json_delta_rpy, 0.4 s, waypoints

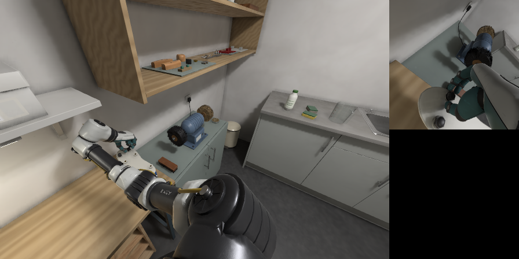R 552 -431 1024, 0 -1 -100, -10 -99 1, 22, tips 15 28 124, 24 64 125, 6 65 125, -10 40 58, -22 41 52. Base. Camera 30 -84 1535, 31 -74 -60, -92 -39 1

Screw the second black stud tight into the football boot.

{"arm": {"position": {"x": -1.1, "y": -1.0, "z": -0.2}, "rotation": {"roll": 0.2, "pitch": -0.2, "yaw": 46.3}, "grip": 0.24, "thumb": {"thumb_x": 0.0, "thumb_y": 0.4, "thumb_z": 0.7}, "index": {"index_x": 0.0, "index_y": 1.0, "index_z": 0.0}, "middle": {"middle_x": -0.1, "middle_y": 0.5, "middle_z": -0.3}, "ring": {"ring_x": 0.0, "ring_y": -0.6, "ring_z": 6.5}, "little": {"little_x": 0.7, "little_y": -2.7, "little_z": 6.1}}}
